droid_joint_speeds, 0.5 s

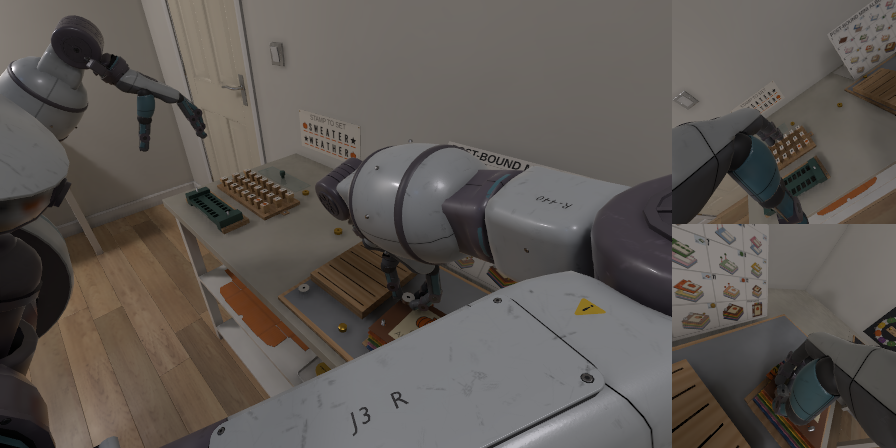R joints 148 29 -112 116 83 -105 149, 677 -105 874, 1 -2 -100, 39 -92 2, 17, tips 23 37 153, 34 75 155, 8 75 154. L joints 10 77 71 125 89 -98 23, 490 527 1083, 0 0 -100, -100 0 0, 119, tips 21 14 152, 30 -130 154, 6 -130 154. Torso joints 266. Base. Camera 279 -374 1353, 53 65 -55, 76 -65 -3

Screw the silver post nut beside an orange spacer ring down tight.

[0.12, 0.40, -0.08, 0.40, -0.67, 0.73, -1.34, 0.71, -0.001, -0.019, 0.001, 0.000, 0.017, 0.001, 0.000, 0.020, 0.002, 0.00, 0.00, 0.00, 0.00, 0.00, 0.00, 0.00, 0.00, 0.000, 0.000, 0.000, 0.000, 0.000, 0.000, 0.000, 0.000, 0.000, 0.001, 0.000, 0.000, 0.000]
